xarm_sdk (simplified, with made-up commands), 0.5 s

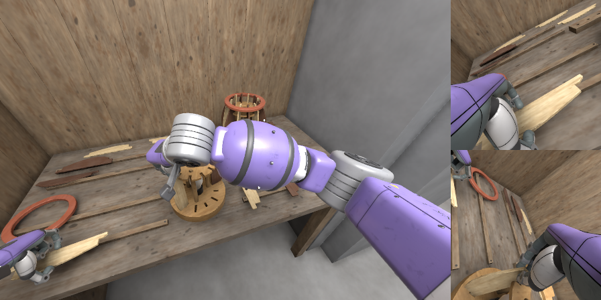R 467 122 217, 32 -8 -94, 50 86 10, 1, tips 15 38 124, 24 54 125, 6 54 125, -10 43 56. L 319 413 71, 1 -15 -99, -95 -31 4, 25, tips 17 -19 107, 16 -74 108, 6 -45 63, -10 -43 56. Base. Camera 148 -4 557, 77 -4 -64, -5 -100 0
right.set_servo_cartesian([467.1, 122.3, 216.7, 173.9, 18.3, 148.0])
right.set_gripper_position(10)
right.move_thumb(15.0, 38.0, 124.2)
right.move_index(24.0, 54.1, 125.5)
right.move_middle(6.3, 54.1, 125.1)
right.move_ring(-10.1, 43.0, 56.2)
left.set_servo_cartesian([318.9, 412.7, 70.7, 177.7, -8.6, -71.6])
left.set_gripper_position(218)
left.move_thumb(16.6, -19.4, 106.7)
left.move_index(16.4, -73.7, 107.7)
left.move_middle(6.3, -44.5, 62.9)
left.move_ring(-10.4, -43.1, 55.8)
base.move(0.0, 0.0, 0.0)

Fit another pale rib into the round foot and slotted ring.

right.set_servo_cartesian([469.0, 120.8, 211.2, 173.7, 17.6, 148.0])
right.set_gripper_position(36)
right.move_thumb(15.1, 35.8, 124.5)
right.move_index(24.3, 56.1, 125.5)
right.move_middle(6.3, 56.0, 125.2)
right.move_ring(-10.0, 42.2, 56.7)
left.set_servo_cartesian([360.8, 361.6, 159.6, 169.1, -39.8, -62.4])
left.set_gripper_position(83)
left.move_thumb(16.7, -26.4, 104.7)
left.move_index(17.4, -66.9, 105.4)
left.move_middle(6.3, -44.6, 62.8)
left.move_ring(-10.3, -42.7, 56.1)
